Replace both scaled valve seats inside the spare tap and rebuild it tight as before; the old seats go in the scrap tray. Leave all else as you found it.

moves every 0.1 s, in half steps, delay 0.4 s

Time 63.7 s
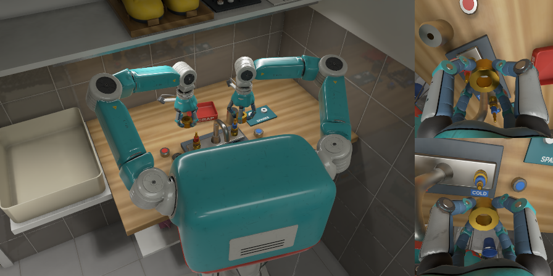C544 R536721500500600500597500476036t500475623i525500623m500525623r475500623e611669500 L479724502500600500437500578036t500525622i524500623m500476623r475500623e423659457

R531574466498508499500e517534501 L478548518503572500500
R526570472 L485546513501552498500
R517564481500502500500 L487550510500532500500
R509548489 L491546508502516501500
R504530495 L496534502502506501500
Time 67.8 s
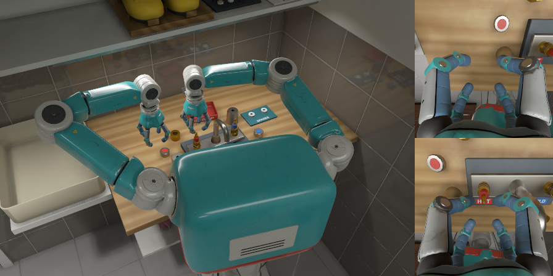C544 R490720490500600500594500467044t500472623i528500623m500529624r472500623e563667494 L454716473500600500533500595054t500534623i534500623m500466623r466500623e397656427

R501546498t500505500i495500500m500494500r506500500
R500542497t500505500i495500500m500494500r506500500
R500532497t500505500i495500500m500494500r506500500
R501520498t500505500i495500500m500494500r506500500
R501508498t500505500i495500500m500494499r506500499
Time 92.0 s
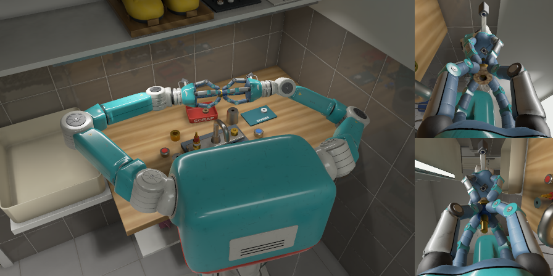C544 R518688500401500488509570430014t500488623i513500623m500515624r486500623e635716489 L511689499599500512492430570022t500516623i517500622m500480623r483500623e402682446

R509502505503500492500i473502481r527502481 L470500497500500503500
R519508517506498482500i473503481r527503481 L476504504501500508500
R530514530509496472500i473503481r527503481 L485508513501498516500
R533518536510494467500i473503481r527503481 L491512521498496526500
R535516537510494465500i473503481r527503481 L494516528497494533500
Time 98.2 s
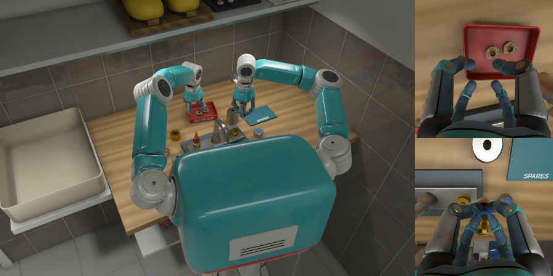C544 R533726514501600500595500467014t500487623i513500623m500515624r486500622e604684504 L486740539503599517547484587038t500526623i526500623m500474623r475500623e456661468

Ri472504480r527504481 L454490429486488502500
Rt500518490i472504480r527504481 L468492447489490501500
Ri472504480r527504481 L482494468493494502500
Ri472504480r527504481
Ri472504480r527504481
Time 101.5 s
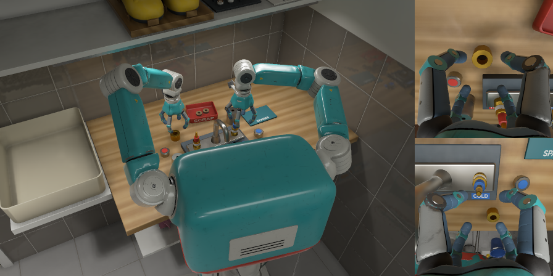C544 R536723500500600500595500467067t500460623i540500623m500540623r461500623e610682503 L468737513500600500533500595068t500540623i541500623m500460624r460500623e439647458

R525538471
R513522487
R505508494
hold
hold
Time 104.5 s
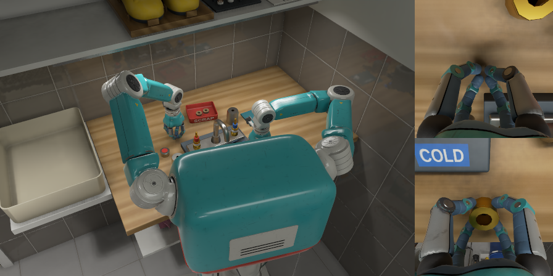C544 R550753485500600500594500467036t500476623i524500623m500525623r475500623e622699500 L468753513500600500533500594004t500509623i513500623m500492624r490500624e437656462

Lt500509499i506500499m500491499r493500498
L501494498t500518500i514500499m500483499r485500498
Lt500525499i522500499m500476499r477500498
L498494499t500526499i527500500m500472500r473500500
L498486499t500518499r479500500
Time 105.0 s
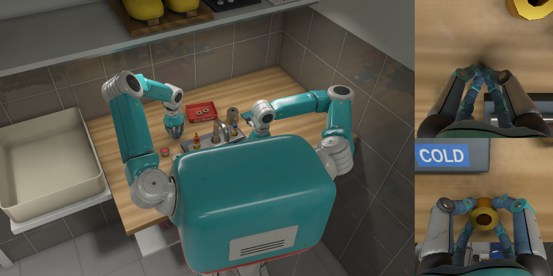C544 R550753485500600500594500467036t500476623i524500623m500525623r475500623e622699500 L468753513500600500533500594002t500508624i510500624m500492624r491500625e437656462

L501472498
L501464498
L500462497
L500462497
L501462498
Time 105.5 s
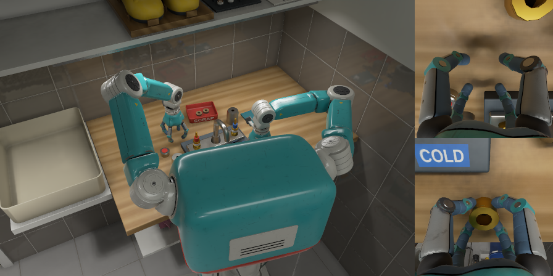C544 R550753485500600500594500467036t500476623i524500623m500525623r475500623e622699500 L468749513500600500533500594066t500540623i539500623m500461624r460500624e437655461

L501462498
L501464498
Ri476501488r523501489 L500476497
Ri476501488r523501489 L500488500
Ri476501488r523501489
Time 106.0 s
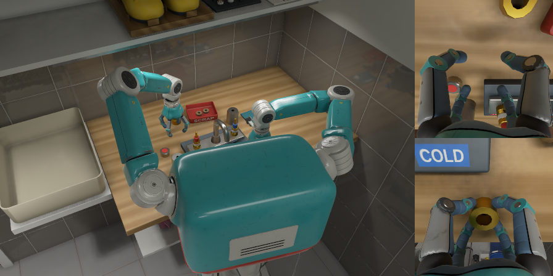C544 R550753485500600500594500467036t500476623i524500623m500525623r475500623e622699500 L468740513500600500533500594068t500541623i540500623m500460624r459500623e436650458

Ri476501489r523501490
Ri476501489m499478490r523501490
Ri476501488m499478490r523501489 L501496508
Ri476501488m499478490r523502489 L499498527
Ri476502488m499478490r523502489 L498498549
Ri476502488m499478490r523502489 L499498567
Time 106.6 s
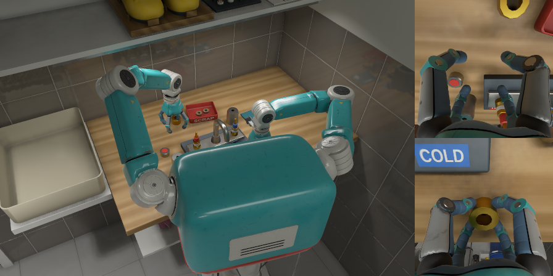C544 R550753485500600500594500467036t500476623i524500623m500525623r475500623e622699500 L468738513500600500533500595068t500541623i540500623m500460624r459500623e436649458

Ri476502488m499478490r523502489 L498498577
Ri476502488m499478490r523502489 L498498577
Ri476502488m499478490r523502489 L498498562501500498500
Rt500516492i476502488m499478490r523502489 L498498542
Ri476502488m499478490r523502489 L498496522500500500500
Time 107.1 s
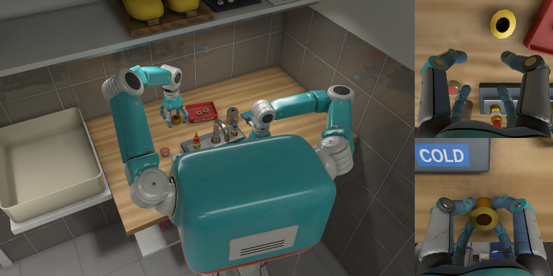C544 R550753485500600500594500467036t500476623i524500623m500525623r475500623e622699500 L467737526500600500533500594068t500541623i540500623m500459624r459500623e441659465

Ri476502488m499478490r523502489 L499496507
Ri476502488m499478490r523502489
Ri476502488m499478490r523502489
Ri476502488m499478490r523502489 Lt500499500i499500500m500501500r501500500
Ri476502488m499478490r523502489 L501504498t500495500i495500500m500505500r505500500
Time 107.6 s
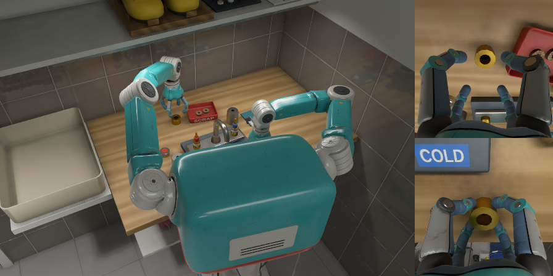C544 R550753485500600500594500467035t500476623i524500623m500525623r475500623e622699500 L467738538500600499533501594068t500541623i541500623m500460624r459500623e448669470

Ri476502488m499478490r523502489 L501516498
Ri476502488m499478490r523502489 L501530498t500495500i495500500m500505500r505500500
Ri476502488m499478490r523502489 L501540498t500494500i495500500m500506500r506500500
Ri476502488m499478490r523502489 L502544497t500494500i494500500m500506500r506500500
Ri476502488m499478490r523502489 L502542497t500494500i494500500m500506500r506500500
Ri476503488m499478490r523503489 L501534498t500494500i494500500m500506500r506500500
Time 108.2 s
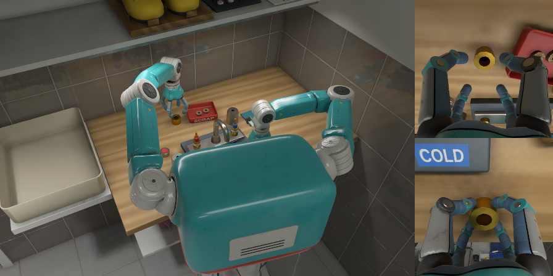C544 R550753485500600500594500467035t500476623i524500623m500525623r475500623e622699500 L467740538500600500533500594060t500537623i537500623m500463624r463500623e448671470

Ri476503488m499478490r523503489 L500524500t500494500i494500500m500506500r506500500
Ri476503488m499478490r523503489 L501512498t500494500i494500500m500506500r506500500
Ri476503488m499478490r523503489 Lt500499500i494500500m500506500r506500500
Ri476503488m499478490r523503489 Li499500499m500501499r506500499
Ri476503488m499478490r523503489 L500498497t500494498i493500497m500508497r507500497
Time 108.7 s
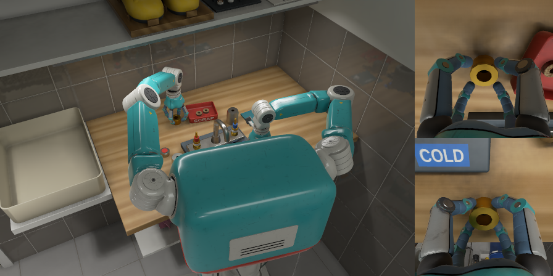C544 R550753485500600500594500467035t500476623i524500623m500525623r475500623e622699500 L468752538500600500533500594043t500528624i529500623m500472624r471500624e448677472

Ri476503488m499478490r523503489 Lt500486495i484500493m500516493r515500493
Ri476503488m499478490r523503489 Lt500482492i476500489m500524489r522500489
Ri476503488m499478490r523503489 Lt500487495i482500493m500518493r516500493
R500488500i476503488m499478490r523503489 L501484496
R500476500i476503488m499478490r523503489 L505462491e501468496
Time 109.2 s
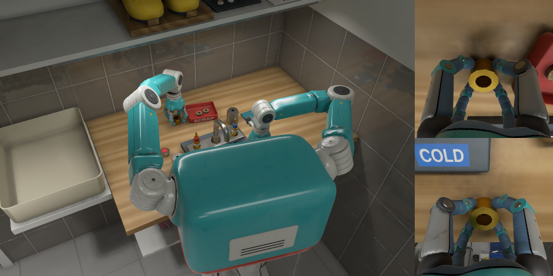C544 R550753485500600500594500467035t500476623i524500623m500525623r475500623e622699500 L468753538500600500533500594037t500525624i526500623m500474623r475500623e448677472

R496464502i476503488m498478490r523503489 L508454486500488500500
R494454505i476503488m498478490r523503489 L510460480500470500500
R489456507500486500500i476503488m498478490r523503489 L514466473500456500500t500486494i481500492m500520491r518500492
R488462509500468500500i476503488m498478490r523503489 L518464463500444500500t500484493i479500491m500522490r520500491
R487458513500454500500i476503488m498478490r523503489 L526454450499430502500t500483492i476500489m500524488r522500489
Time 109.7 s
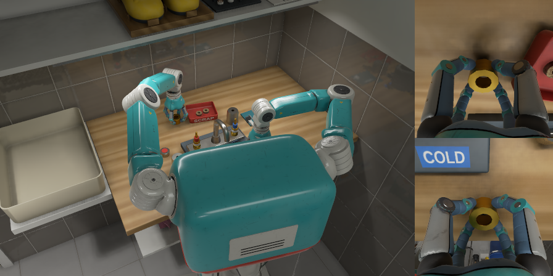C544 R550750486500600500594500467035t500476623i524500623m500525623r475500623e621696500 L468749537500600500532500595036t500524623i525500623m500475623r476500623e448672470

R482448517500450500500i476503488m498478490r523503489 L529444439499416502500e498422466
R476438522500448500500i476503488m498478490r523503489 L534438433500406500500i477500489e499418459
R475432526500446500500i476503488m498478490r523503489 L534438430499404502500m500524489e500426457
R475434526500442500500i476503488m498478490r523504489 L533444434499406502500e506434459
R476444524500438500500i476504488m498478490r523504489 L528450444499412502500e504446462
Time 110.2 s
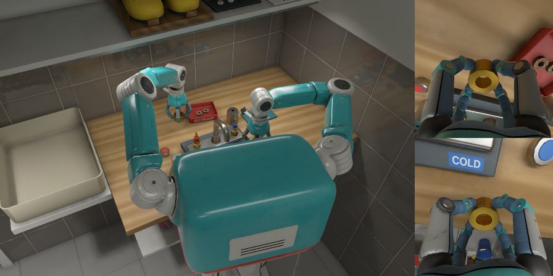C544 R547739489500600500600500492035t500476623i524500623m500525623r475500623e618690501 L473739527500600500481500598035t500524623i525500623m500475623r476500623e447655464

R468456531500442500500t500515493i476504488m498478490r523504489e469468504 L525456448498418499500e510454465
R458466541500448500500i476504488m498478490r523504489e462462503 L525466448498422499500e508460466
R455478546500452500500i476504488m498478490r523504489e456478504 L529474439499424502500e514460465
R455488546502452501500i476504488m498478490r523504489 L537480425499422502500
R466496534502460501500i476504488m498478490r523504489 L535490429499430502500
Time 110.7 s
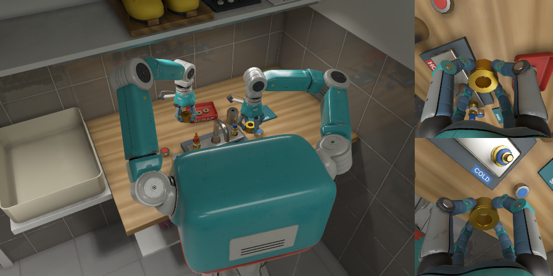C544 R539722498500600500587500549035t500476623i524500623m500525623r475500623e610682502 L482724509500600500410500543035t500524623i525500623m500475623r476500623e448637453

R478500521500472500500i476504489m498478490r523504489 L526496447500444500500
R489502511501484498500i476504489m498478490r523504489 L514500468498466499500
Ri476504488m498478490r523504489 L505500486498486499500
Ri476504488m498478490r523504489
Ri476504488m498478489r523504488 L501496498
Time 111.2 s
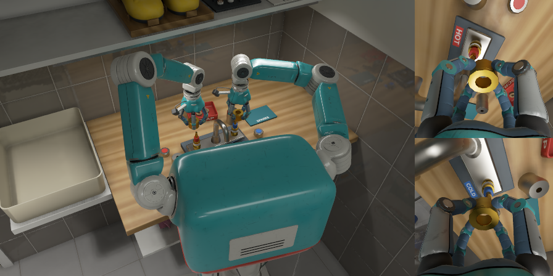C544 R529720508500600499563501578035t500476623i524500623m500525623r475500623e600680504 L490720492500600501402500479035t500524623i525500623m500475623r476500623e455626443

Ri476504488m498478489r523504488
R501506498i476504488m498478490r523504489 L500506500
R502524497i476504488m498478490r523504489 L497524500
R502542497i476504488m498478490r523504489 L497542500
R501552498i476504488m498478490r523504489 L498554499
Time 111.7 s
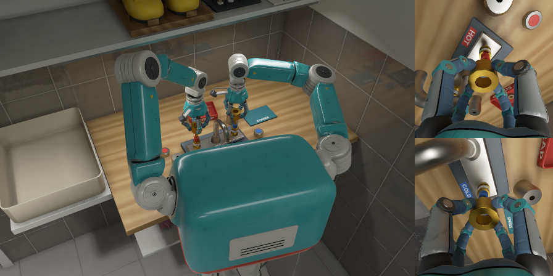C544 R528721509500600500560500580035t500476623i524500623m500525623r476500623e599680504 L491721491500600500404500473035t500524623i525500623m500475623r476500623e456625442

R501552498i476504488m498478490r523504489 L498552499
R501544498i476504488m498478490r523504489 L500542497
R500530497i476504488m498478490r523504489 L500530497
R500520497i476504488m498478490r523504489 L501522498
R501514498i476504488m498478489r523504489 L501516498
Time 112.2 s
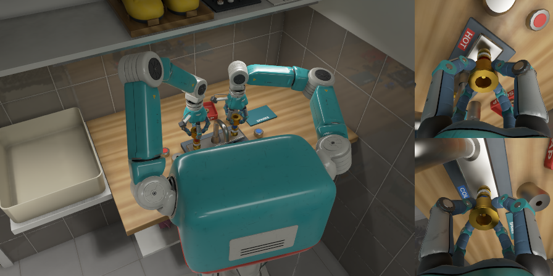C544 R529731509500600500561500580035t500476623i524500623m500525623r476500623e601686504 L490731491500600500404500473035t500524623i525500623m500475623r476500623e458630448

R501512498i476504488m498478489r523504489 L500512497
R500508497i476504488m498478489r523504489 L500508497
Ri477504489m498478490r522504490
Ri477504488m498478490r522504489
Ri477504488m498479490r522504489
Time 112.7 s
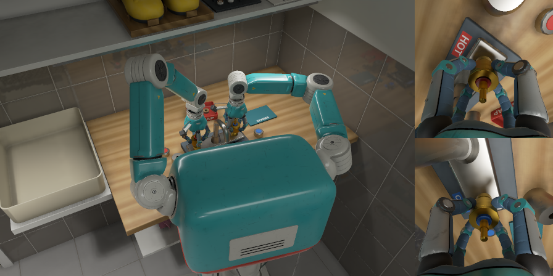C544 R529739509500600500561500580035t500476623i524500623m500525622r475500623e601690504 L490740491500600500404500473035t500524623i525500623m500475623r476500623e460633451

Ri476504488m498478489r523504489 Lt500483492m501524489r521500490
Ri476504488m498478489r522504489 Lm501524489
R502498497500530500500i476504488m498478489r522504489 L500498497500528500500m501524489
R502498497500578500500i476504488m498478489r522504489 L500498497500576500500m501524489
R502498497500610500500i476504489m498478490r522504490 L500498497501606498500m501524489
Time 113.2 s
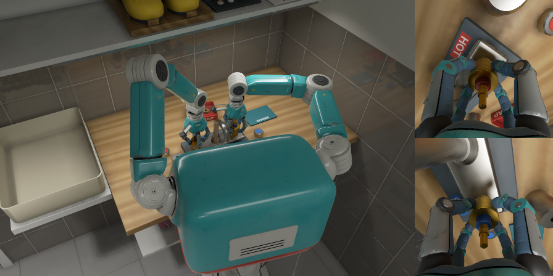C544 R528740509500600500561500580035t500476623i524500623m500525622r476500623e601690504 L490740492500600500404500473035t500524623i525500623m500475623r476500622e460633451

R502498497500620500500i476504489m498478490r522504490 L498496499503612500500m501524489
R502498497502622501500i476504489m498478490r522504490 L498496499503614500500m502524489
R502498497502622501500i476504488m498478490r522504489 L498496499502614501500m502524489
R502498497500622500500i476504488m498478490r522504489 L498496499500614500500m502524488
R502498497500620500500i476504488m498478490r522504490 L498496499500614500500m502524489
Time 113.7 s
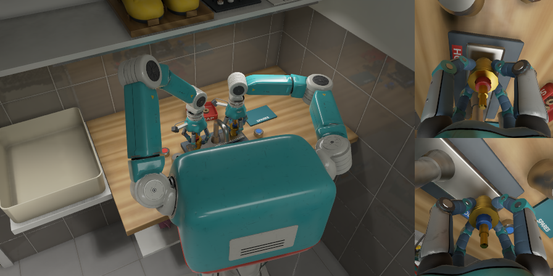C544 R528740509500600500598500521035t500476623i524500623m500524622r476500623e601690504 L490740491500600500408500540035t500523623i525500623m500475623r476500623e452637453

R502498497500620500500i476504489m498478490r522504490 L496496499503614500500m502524489
R502498497500620500500i476504489m498478490r522504490 L496496499503614500500m502524489r522500490
R502498497500620500500i477504489m498478490r522504490 L496496499501614498500m502524489
R502498497500620500500i477504489m498478490r522504490 L496496499500614500500m502524489
R502498497500620500500i477504489m498478490r522504490 L496496499502616501500m502524489e479524507
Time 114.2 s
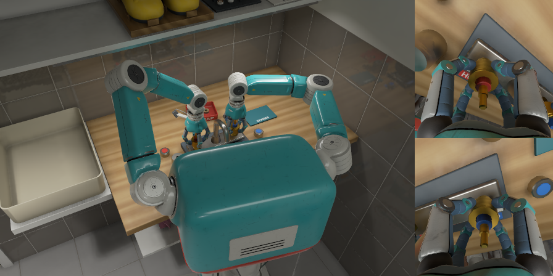C544 R528740509499600500562500421035t500475623i524500623m500524622r476500623e601690504 L491740491500600500491500600035t500524623i524500623m500475623r476500623e441645457

R502498497500620500500i477504489m498478490r522504490 L496496499503614500500m502523489
R502498497501622498500i477504489m498478490r522504490 L494496501503614500500m502523489
R502498497498620499500i477504489m498478490r522504490 L494496501502614501500m502523489
R502498497500588500500i477504489m498478490r522504490 L496496502502584501500m502523490
R504498498500542500500i477504489m498478490r522504490 L496496502500538500500m501523490
